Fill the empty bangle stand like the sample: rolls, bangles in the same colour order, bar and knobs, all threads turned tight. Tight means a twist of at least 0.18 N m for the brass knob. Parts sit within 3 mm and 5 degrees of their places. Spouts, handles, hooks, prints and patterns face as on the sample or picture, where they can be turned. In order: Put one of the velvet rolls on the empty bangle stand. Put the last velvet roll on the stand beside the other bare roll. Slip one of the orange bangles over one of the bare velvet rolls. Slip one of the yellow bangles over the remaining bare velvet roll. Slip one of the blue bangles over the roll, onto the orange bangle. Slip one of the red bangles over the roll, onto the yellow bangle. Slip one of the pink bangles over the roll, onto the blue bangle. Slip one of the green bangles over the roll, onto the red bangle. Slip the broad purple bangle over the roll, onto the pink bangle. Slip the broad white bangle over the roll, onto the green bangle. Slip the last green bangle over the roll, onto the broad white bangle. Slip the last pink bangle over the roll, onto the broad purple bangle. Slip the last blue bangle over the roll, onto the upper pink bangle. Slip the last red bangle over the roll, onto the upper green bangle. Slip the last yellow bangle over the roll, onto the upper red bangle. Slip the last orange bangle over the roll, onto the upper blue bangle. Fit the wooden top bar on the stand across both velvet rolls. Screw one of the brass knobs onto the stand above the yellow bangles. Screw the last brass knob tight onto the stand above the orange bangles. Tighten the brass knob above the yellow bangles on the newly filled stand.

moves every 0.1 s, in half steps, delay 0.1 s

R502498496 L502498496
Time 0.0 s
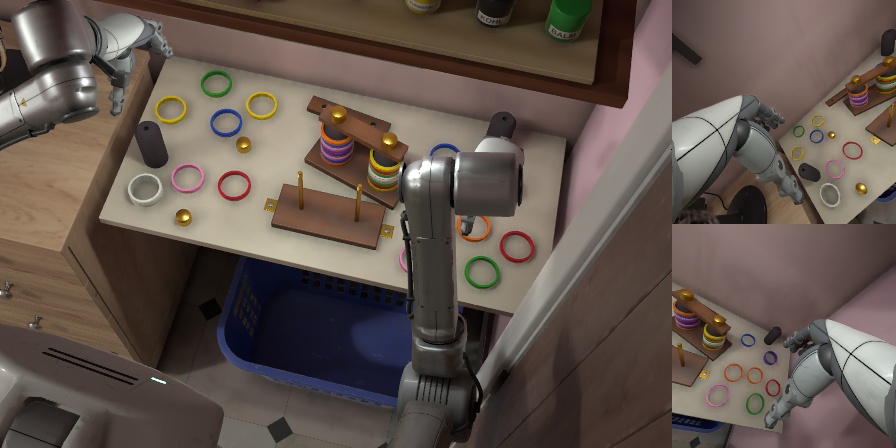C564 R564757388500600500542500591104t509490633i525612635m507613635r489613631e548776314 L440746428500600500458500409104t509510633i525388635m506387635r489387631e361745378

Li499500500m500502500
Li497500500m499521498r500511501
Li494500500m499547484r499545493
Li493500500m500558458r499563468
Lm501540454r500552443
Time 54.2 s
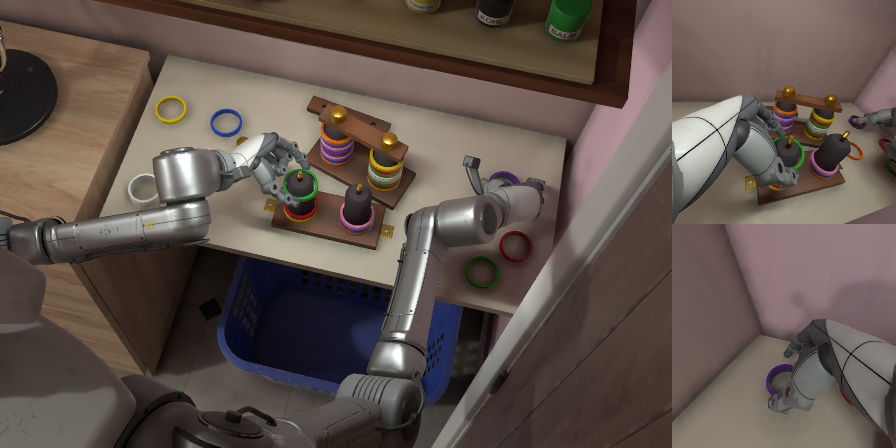C564 R591814425499572570600503499045t512509634i516593636m507547580r489543571e527777311 L498797414568572485481497402037t512488634i516416636m507453576r489456568e377784373

L498560499e497510479
L496544498e499506484
L496526498e500504491
L496512498
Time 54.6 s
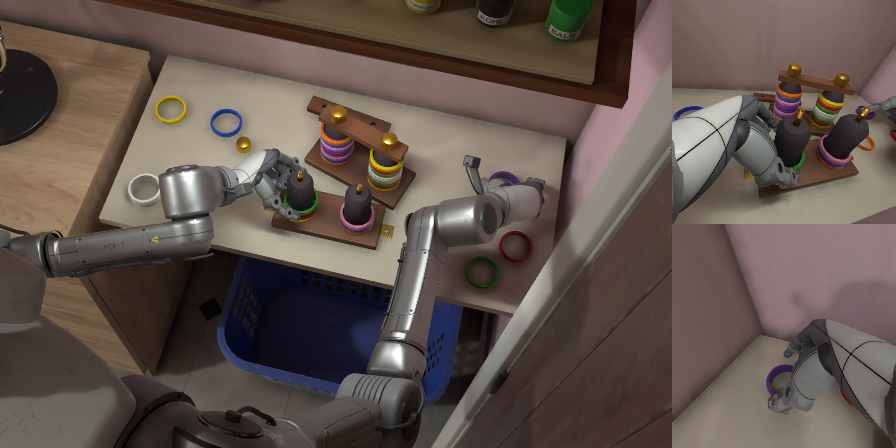C564 R591813426499572570600503499045t512509634i516593636m507547580r489543571e527777311 L498809414568572485481497402037t512488634i516416636m507453576r489456568e376787368

hold
L498500499
hold
R499498497i500499500 L498498499t500498500
R499508497t500503500i500496500 Lt500499500i500501500
R496518498 Lt500501500i500499500
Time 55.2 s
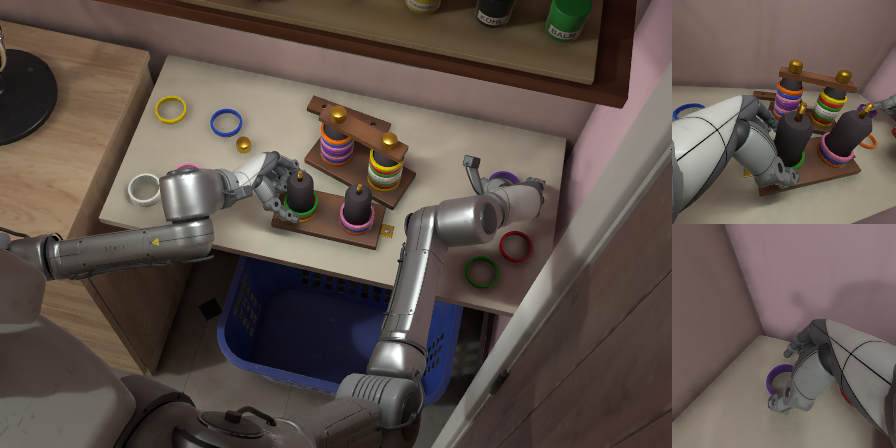C564 R591813425499572570600503499045t512509634i516593636m507547580r489543571e527777311 L498810414568572485481497402037t512488634i516416636m507453576r489456568e376787368

R496522500i500496500
R496520498t500502500i500496500 Lt500501500i500499500
Rt500502500i500495500 L498490499t500501500i500499500
Ri500495500 L496482500t499503500i500497500
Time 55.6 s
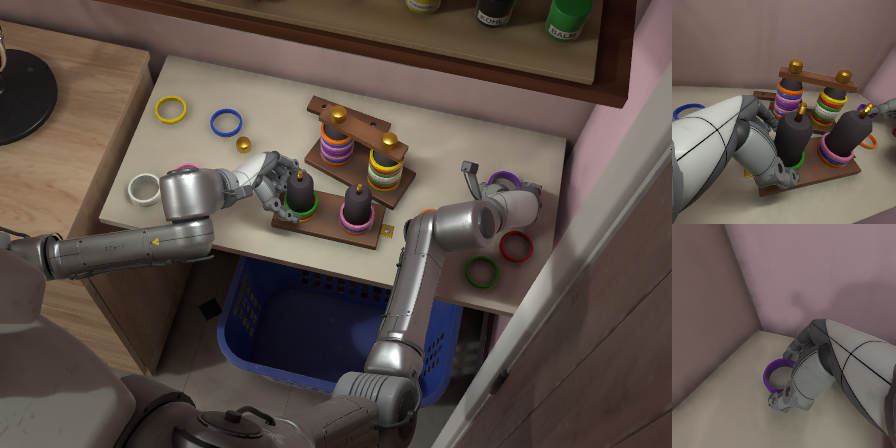C564 R591818425499572570600503499040t512511634i516588636m507547580r489543571e526777312 L498810414568572485481497402039t512489634i516415636m507453576r489456568e376787368

R498498499t500502500i500495500 L479478503t499505500i500493500m500500501r500500501
Rt500499500i500499500 L458476508t499503500i500493500m500500503r500500502
Rt500502500i500497500m500500498r500500499 L435474518500494500500t500501500m500500503r500500503e450494510
Rm500500497r500500497 L422472530500486500500t500499500m500500503e445494503
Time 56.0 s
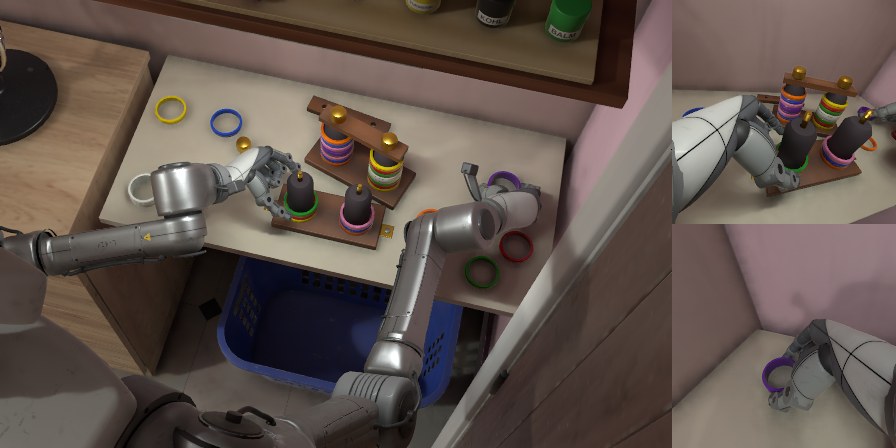C564 R591819425499572570600503499038t512512634i516584636m507547580r489543571e526778312 L494806415568572485482497402046t511493634i516409636m507453577r489457569e372786369

Rt500504500m500500497 L419478540500476500500t500498500e454500488
R498494499i500496499m500500497r500501497 L423484546500468500500e470508476
R499476497 L423488546500464500500e480512469
R497454496 L424490544500462500500e485512468
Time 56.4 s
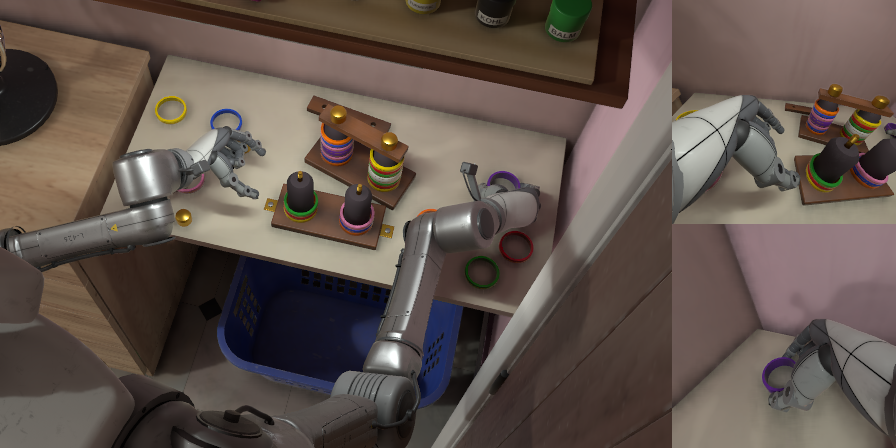C564 R591818425499572570600503499037t512512634i516583636m507547576r489544568e526777312 L477801424569572496498497400045t512492634i516407636m507453580r489456571e362787367

R483440494500498500500 L423492532500462500500e488514462
R465434489500494500500 L421498518500462500500e490516454
R443432484500486500500 L419502501502462501500e491518444
R425432480500480500500 L419506488502460501500e490518436
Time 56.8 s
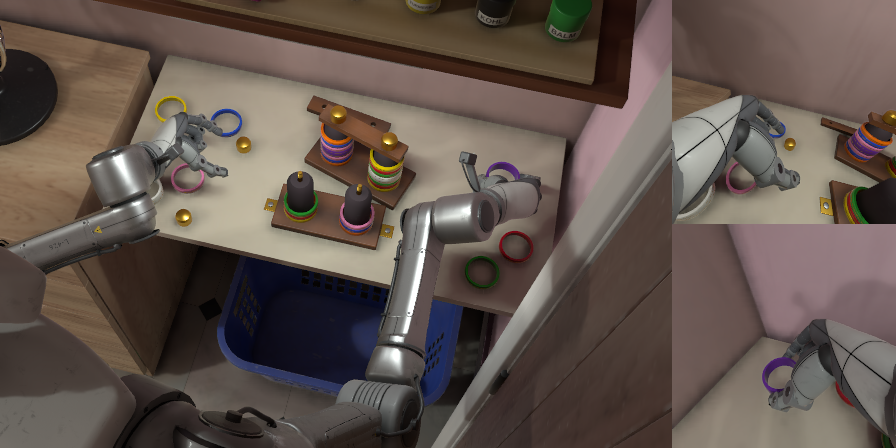C564 R588807424497572570600503501037t512512634i516583635m507547575r489545567e527778308 L460800432568572515525497403045t512491634i516407636m507453580r489456571e358789359

R416436475500480500500 L419510474500460500500
R413438476500480500500 L417514464500462500500
R415438477499478502500 L418518458500462500500
R415438477499478502500e511500474 L424524459500462500500e495508421
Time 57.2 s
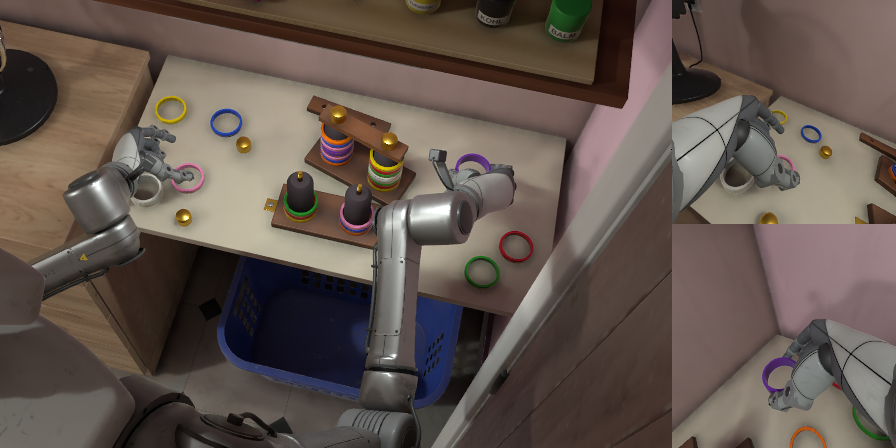C564 R571794420488572569599502514037t512512634i516583635m507547575r489545567e527782299 L442802428561572533550497414045t512491634i516407636m507453580r489456571e355793343

R411442477500478500500e510500476 L441532470502466501500e500506437
R408446478500476500500 L458540481502470501500e510506454
R404458476499476502500 L471542490500476500500
R403472475499476502500 L482536495499482502500
